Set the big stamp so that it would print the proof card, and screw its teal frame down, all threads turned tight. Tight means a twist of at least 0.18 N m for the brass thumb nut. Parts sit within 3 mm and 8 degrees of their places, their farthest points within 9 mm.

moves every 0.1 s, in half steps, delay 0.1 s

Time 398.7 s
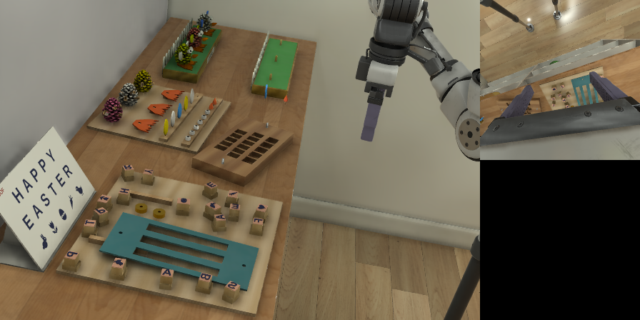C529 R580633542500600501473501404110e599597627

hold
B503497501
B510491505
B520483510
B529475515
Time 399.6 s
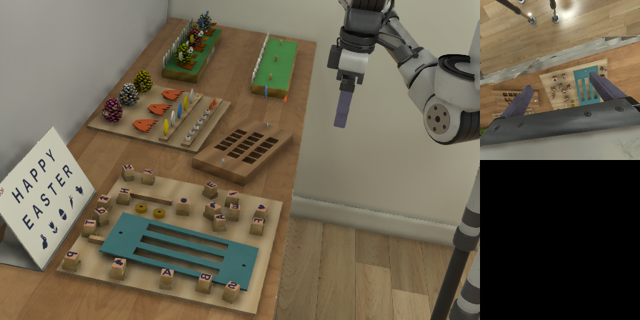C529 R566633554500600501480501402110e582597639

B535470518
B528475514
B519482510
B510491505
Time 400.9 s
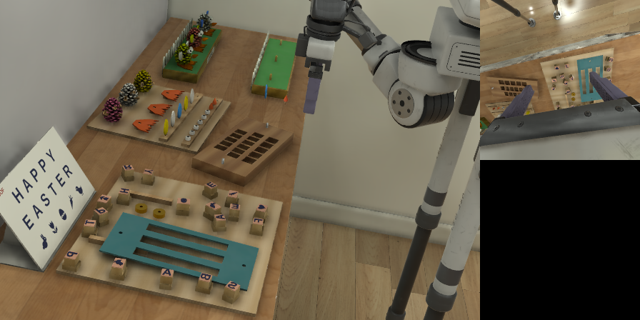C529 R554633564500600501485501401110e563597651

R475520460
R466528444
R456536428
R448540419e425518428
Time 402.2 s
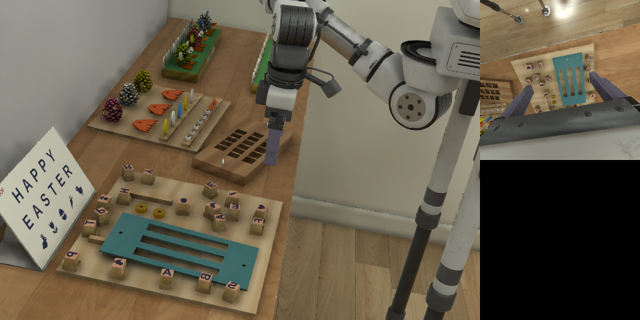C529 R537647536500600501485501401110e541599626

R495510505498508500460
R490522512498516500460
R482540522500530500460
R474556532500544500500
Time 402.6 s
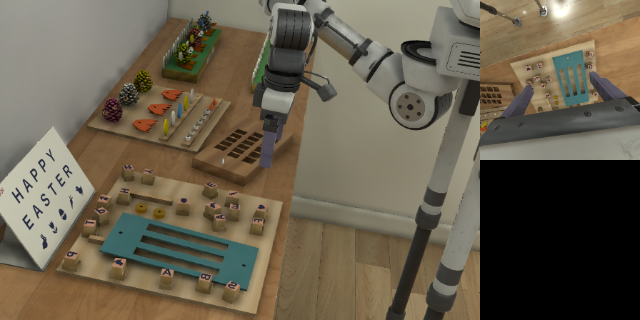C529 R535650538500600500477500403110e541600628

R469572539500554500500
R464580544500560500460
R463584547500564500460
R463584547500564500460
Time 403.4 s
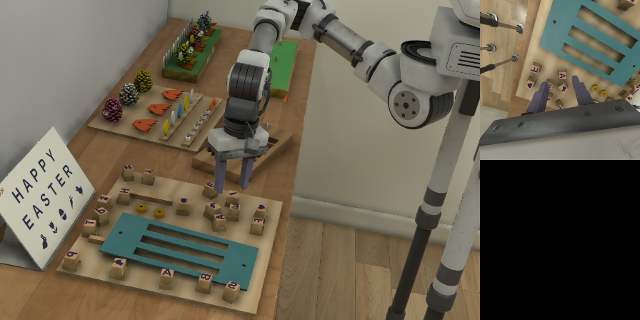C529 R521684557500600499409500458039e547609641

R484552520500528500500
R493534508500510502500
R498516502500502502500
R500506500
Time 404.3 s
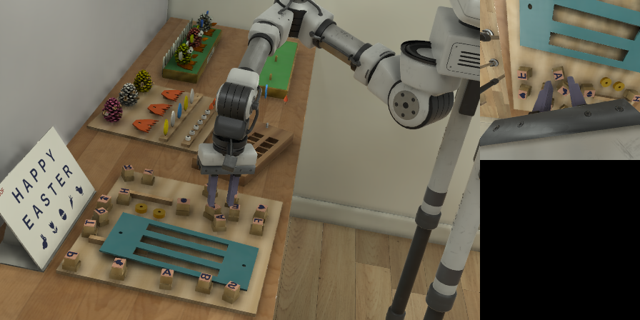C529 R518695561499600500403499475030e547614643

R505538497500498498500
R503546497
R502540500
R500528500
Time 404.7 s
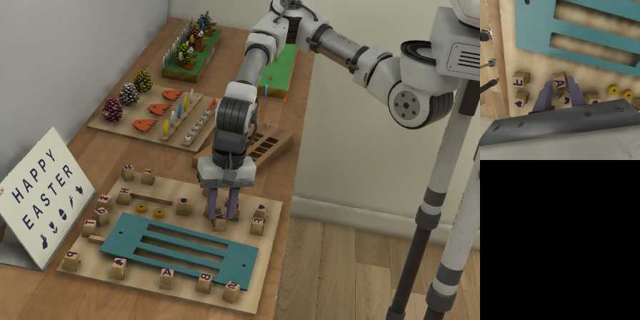C529 R519703560500600499403500474030e545618643

R500514500
hold
hold
R500500500500500500480
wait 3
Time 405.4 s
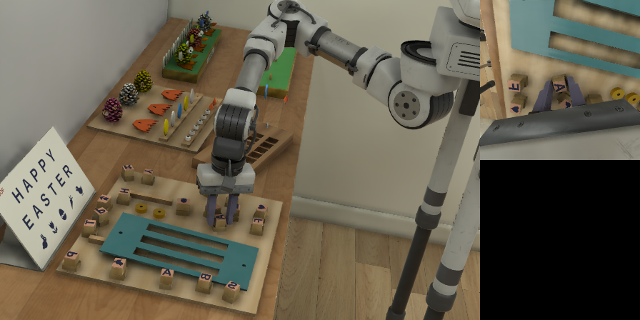C529 R519706560500600499403500474030e545620642

hold
hold
hold
hold
R500486500
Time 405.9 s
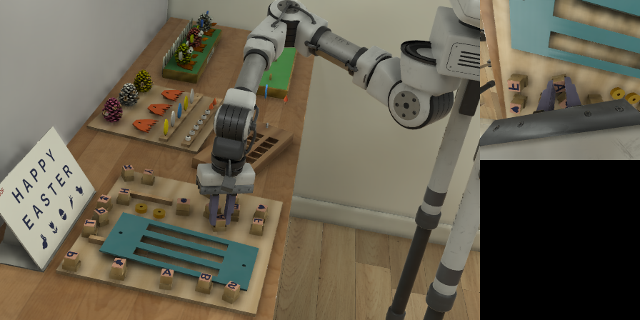C529 R518706560500600499403500474020e545620642

R500468502
R501446516500504500500
R503432534500508498500
R506442568500512498500
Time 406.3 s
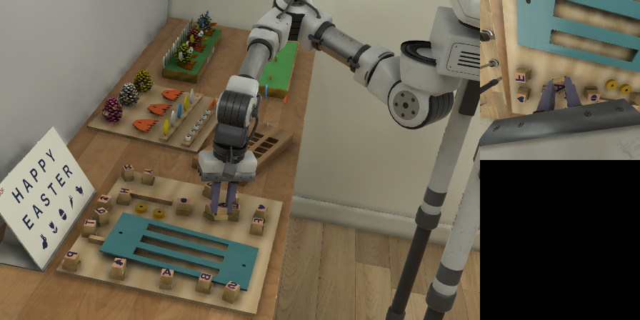C529 R519697562500600499403500476020e547616644

R507462599500518500500
R508480617500522500500
R510488623502524500500
R510494623502524500500
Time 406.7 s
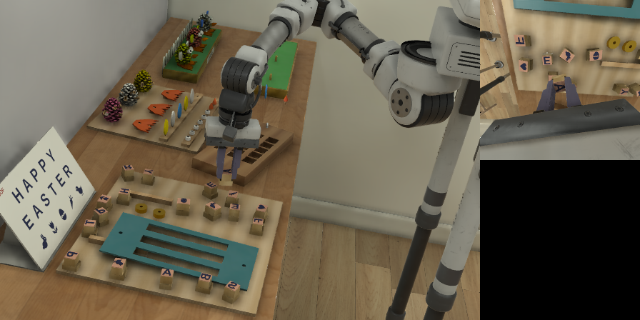C529 R520690584500600499400500490020e564610657

R510494623500524500500
R510492623500524500500
R510492623502524498500
R509494621502524498500
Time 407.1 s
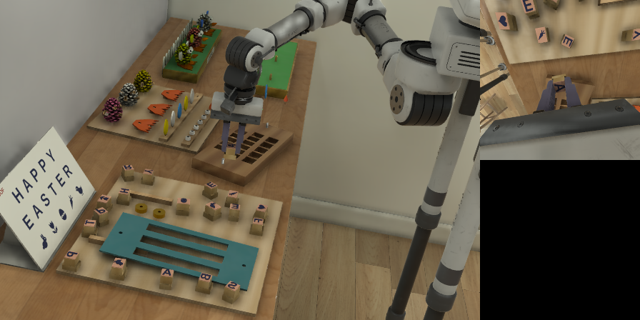C529 R522688611500600499400500508020e586609668

R509494621500524500500
R510492623500524500500
R510492623502524500500
R509494621502524500500
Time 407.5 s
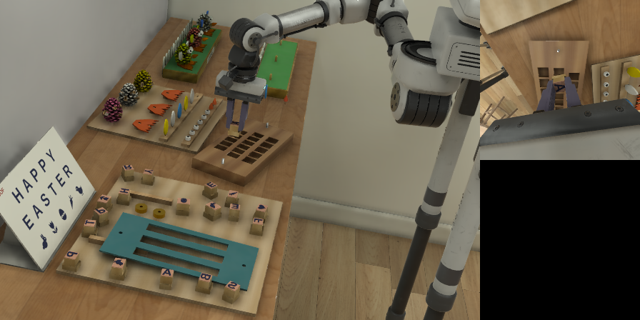C529 R524686637501600498404501527020e604609672

R510496616500522500500
R509506598500518500500
R506518576502514500500
R503526544502508500500
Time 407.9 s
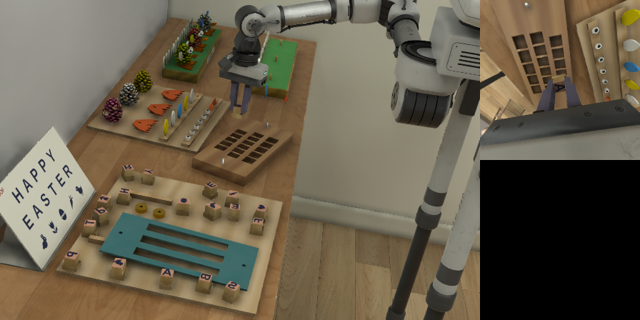C529 R526687660501600498409501541020e613611673

R501526516
R498516502
hold
R500502498500502500500
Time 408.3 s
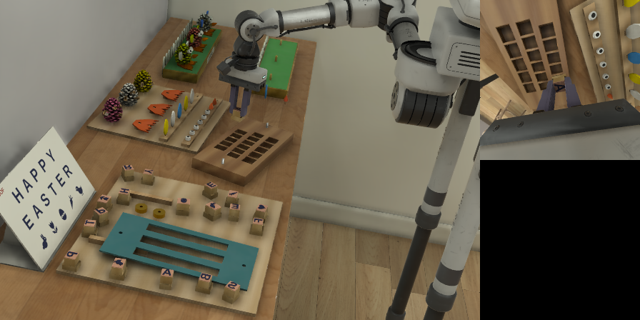C529 R526691664500600499410501543020e614613674

hold
R500500500
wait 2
R501504496
R502512491
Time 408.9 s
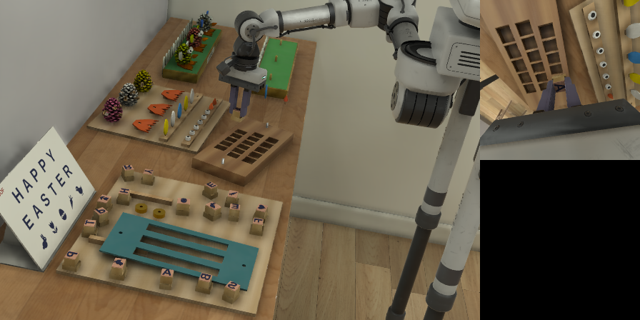C529 R526691664500600499410501544020e614613674

R503524487502502500500
R503532485502504502500
R502528489
R502520498
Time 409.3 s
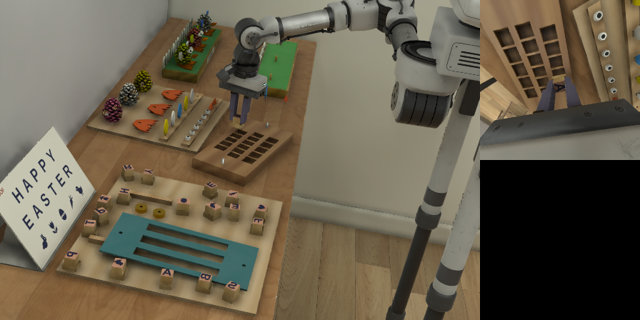C529 R527696662500600500411500545020e613615674

R500510500
hold
hold
hold
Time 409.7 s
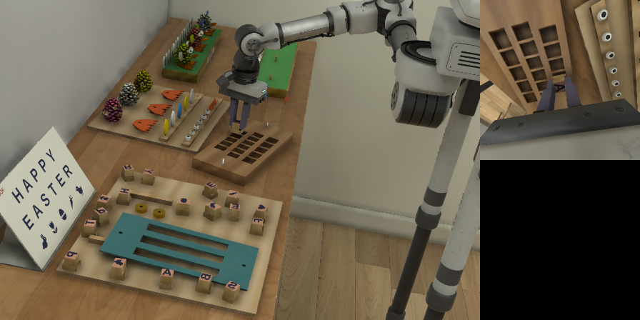C529 R527698661500600500411500545020e613616675

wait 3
R500506500
R500514500
R500522498
R500524500
R500520500
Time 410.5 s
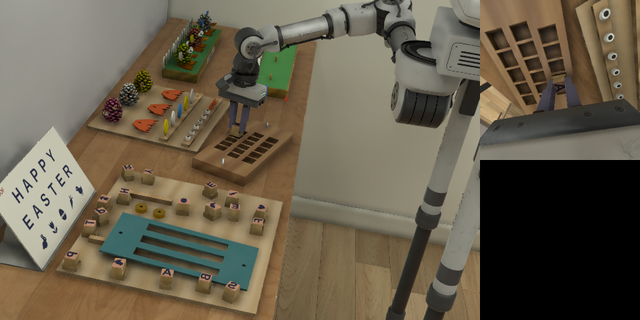C529 R527701661500600500411500546020e613618675

R500516500
hold
hold
hold
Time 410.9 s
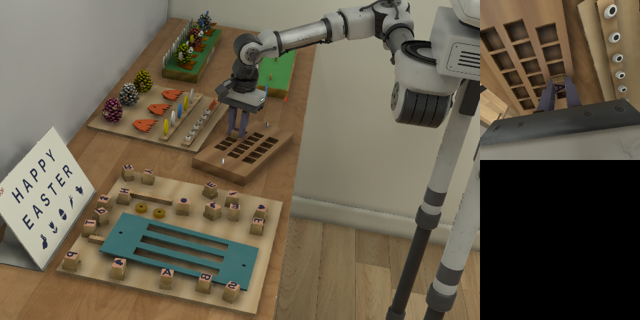C529 R527704661500600500411500545020e612619675

hold
R500502500500500498510
hold
R500502500500500500500
R500502500
R500494500
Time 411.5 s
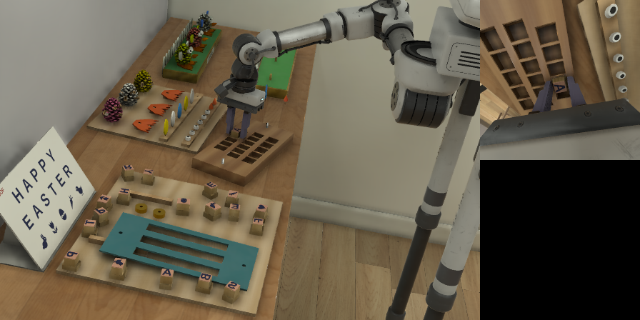C529 R527704661500600500411500545030e612619675

R500480500
R501462494
R500446482500498500500
R499450455500494500500
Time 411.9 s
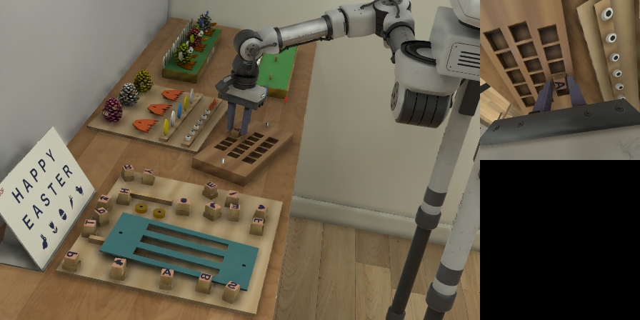C529 R527700661500600500411500545030e613617675

R497472421500490500500
R496490396500488500500
R496498384500486500500
R497500380500486500500
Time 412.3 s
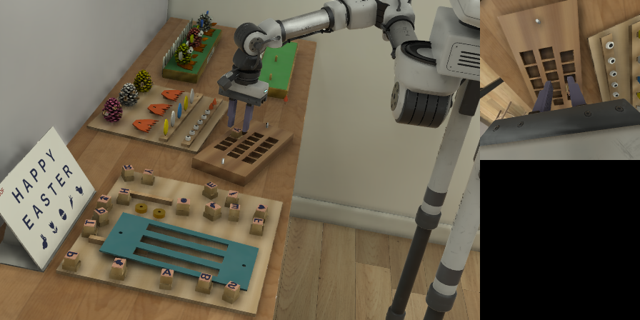C529 R527693645500600500408500540030e609612673

R497500380500486500500
R495500380498484500500
R495502380498484498500
R497502380500486498500
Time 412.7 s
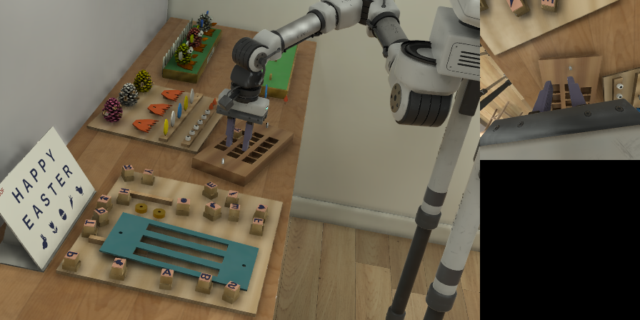C529 R526693619500600500404500529030e596610671

R497500380500486500500
R497500388498486500500
R498504406498488500500
R498512435500492500500
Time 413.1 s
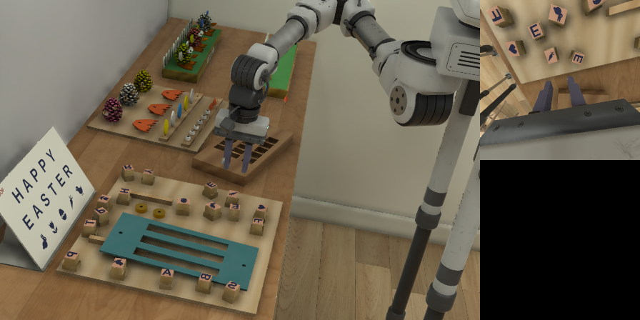C529 R525693594501600500402501518030e576610664

R499520467
R500520490
hold
R500502500
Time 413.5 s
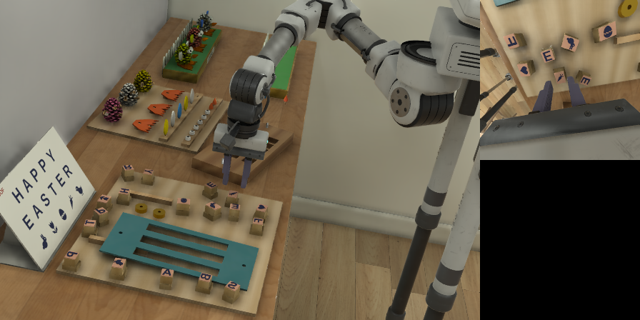C529 R525697585501600501401501515030e567612660

hold
hold
hold
R500508500
R500516500
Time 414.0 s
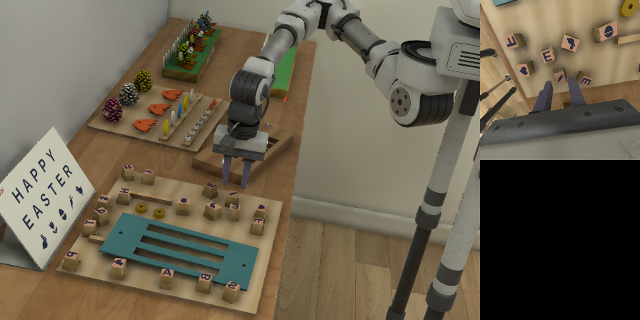C529 R525697585501600500401500515030e567612660

R500528500
R500536500
R500530500
R500520502
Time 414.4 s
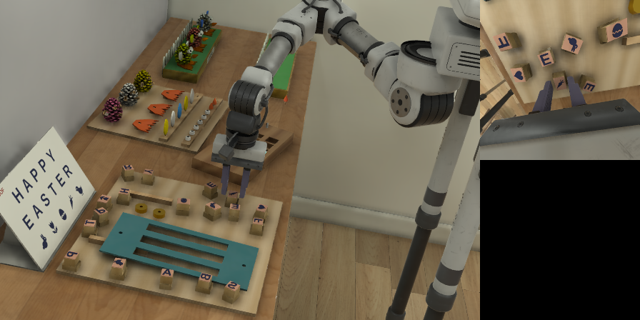C529 R525704585501600500401501515030e566615660

R500510500
hold
R500500500
R500500500500500500480
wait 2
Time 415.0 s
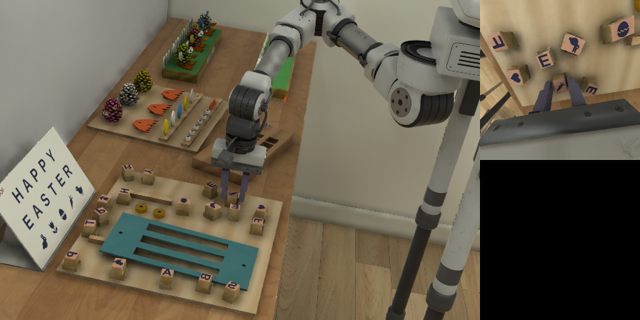C529 R525705585501600500401501515030e565616660

hold
hold
hold
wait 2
R500488500
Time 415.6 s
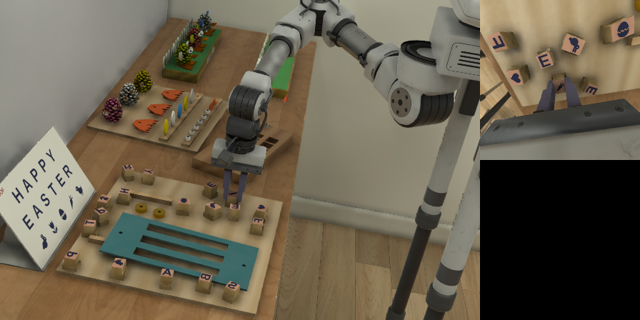C529 R525705585501600500401501515020e565616660

R500472502
R503450514500502500500
R508434529500506500500
R516444558500510500500
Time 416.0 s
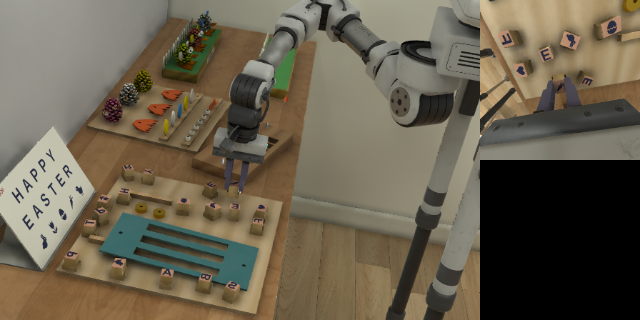C529 R526698587500600500401500516020e568613661

R522462585500514500500
R526480605500518500500
R528492613500520500500
R530498612500520498500
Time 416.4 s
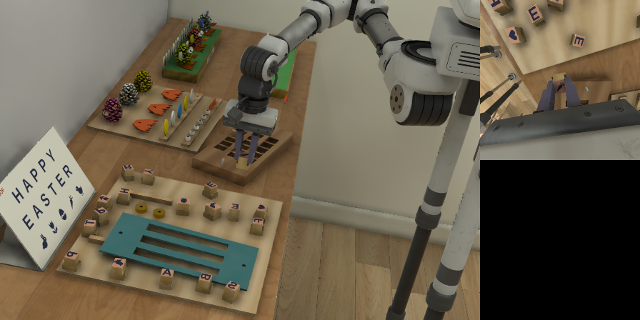C529 R531690606500600500404500527020e587607668

R530498612500520498500
R529498608502518500500
R525504599502516500500
R518522574500512500500e552520505
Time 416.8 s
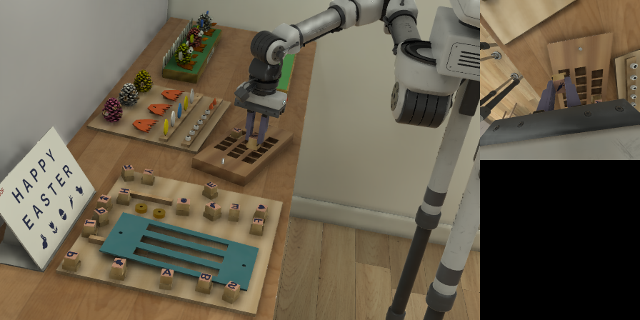C529 R537690629500600500409500541020e611607672

R512540545500508500500e528528508
R504540520
R501532504
R500518498
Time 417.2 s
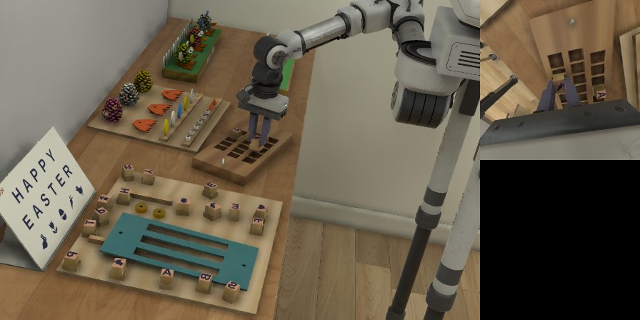C529 R539697638500600499411501545020e618612673

hold
hold
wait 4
R500510500
R500522500
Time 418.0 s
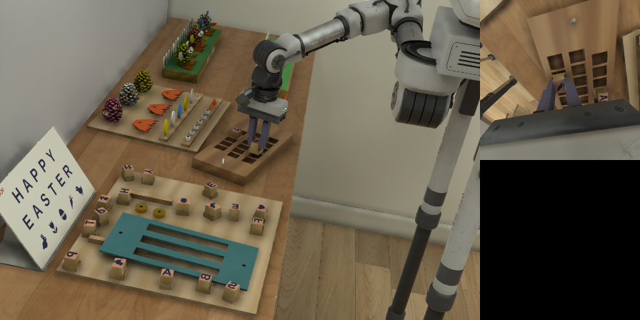C529 R539699638500600499411500545020e617613674

R500526500
R500524498
R500514500
R500504500
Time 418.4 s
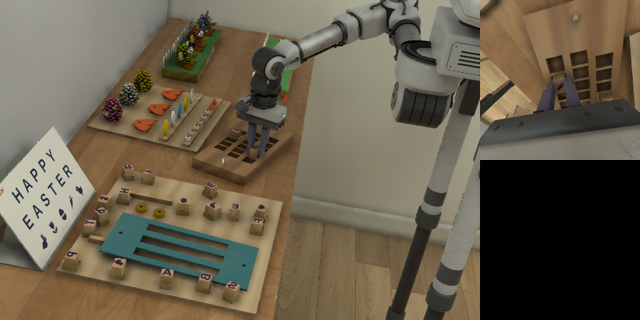C529 R539704637500600499411501545020e616615674

hold
hold
R500502500500500500510
hold
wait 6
